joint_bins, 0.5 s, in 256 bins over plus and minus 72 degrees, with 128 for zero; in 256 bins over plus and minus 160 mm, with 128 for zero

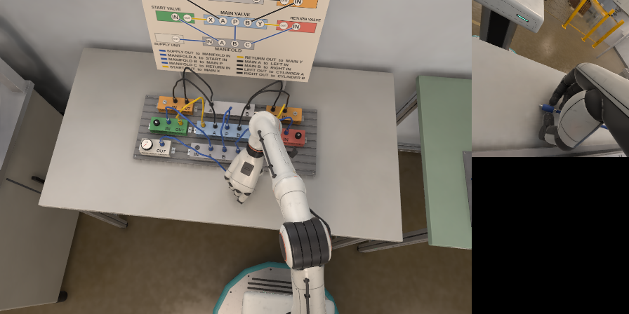R joints -16 41 81 -124 -107 65, 539 205 1, 0 1 -100, -92 39 0, 7, tips 24 46 155, 25 88 156, 9 61 105, -14 57 94, -30 55 84. Torso joints 469. Base. Camera 232 213 1230, 32 4 -95, 10 -99 0

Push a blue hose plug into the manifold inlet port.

128 128 128 128 128 128 0 128 134 126 129 122 127 128 128 128 128 128 128 128 128 128 128 128 128 128
